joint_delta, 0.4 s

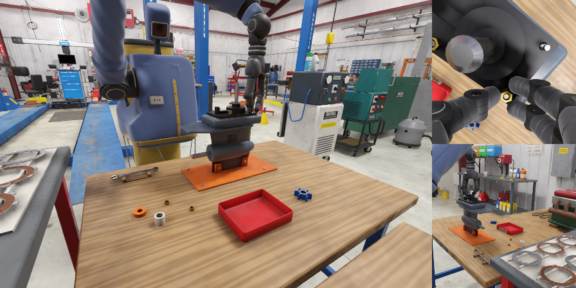R joints 135 3 -109 100 -66 42 65, 629 185 268, -1 0 -100, -55 84 0, 8, tips 0 -16 176, 15 15 178, -15 15 178. Torso joints 443. Camera 1212 -310 384, -81 48 -33, 50 87 2

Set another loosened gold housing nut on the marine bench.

R500501500501500500500492t500501500i500494500m500492500
